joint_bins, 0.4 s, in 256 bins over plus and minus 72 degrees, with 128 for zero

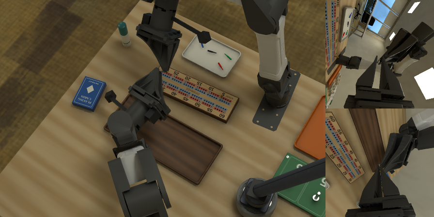R joints 0 9 95 76 46 7, 329 -179 949, -1 69 -73, 13 72 68, 3. L joints 44 35 118 -75 31 -61, 350 -160 932, -24 -96 11, 33 2 94, 13. Camera -51 372 2055, 27 -36 -89, -89 -45 -9

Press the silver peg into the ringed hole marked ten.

128 128 128 128 128 128 0 128 128 128 128 128 128 0
